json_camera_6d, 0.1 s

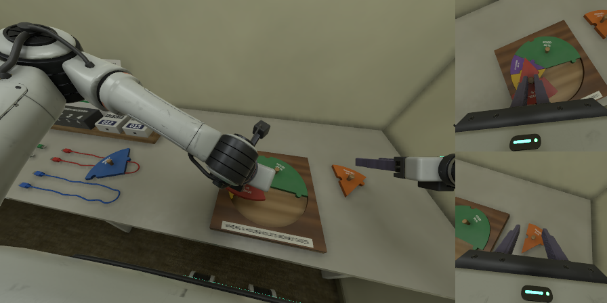R 437 33 459, 0 -2 100, 100 0 0, 60. L 66 76 466, 23 25 94, 89 34 -31, 17. Base. Head 10 48. Camera 1289, 0 -67 -74
{"right": {"position": [0.437, 0.033, 0.459], "rotation": [-0.001, -1.000, -0.016, 1.000, -0.001, 0.000], "gripper": 0.060}, "left": {"position": [0.066, 0.076, 0.466], "rotation": [0.398, -0.907, 0.140, 0.888, 0.342, -0.308], "gripper": 0.017}, "base": [0.000, 0.000, 0.000], "head": [0.176, 0.837]}

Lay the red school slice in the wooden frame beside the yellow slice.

{"right": {"position": [0.437, 0.033, 0.460], "rotation": [-0.001, -1.000, -0.016, 1.000, -0.001, 0.000], "gripper": 0.060}, "left": {"position": [0.076, 0.089, 0.454], "rotation": [0.514, -0.853, 0.093, 0.805, 0.441, -0.397], "gripper": 0.000}, "base": [0.000, 0.000, 0.000], "head": [0.176, 0.836]}
